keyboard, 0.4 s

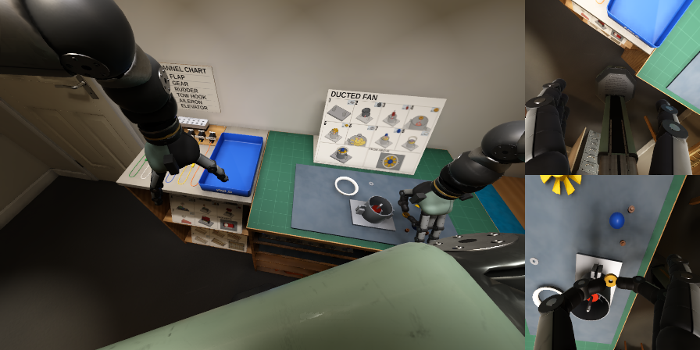R 454 531 250, 0 100 0, 11 0 -99, 12, tips 0 -18 129, 23 83 143, 0 12 131, -23 89 140. L -166 349 244, 0 100 0, 96 0 28, 126, tips 0 76 145, 23 -74 147, 0 -74 147, -23 -74 147. Base. Camera 1470, 0 79 61, 100 0 0

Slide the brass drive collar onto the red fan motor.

R> a54 r16 w30 x12 index 0 5 -3 ring 0 -7 4
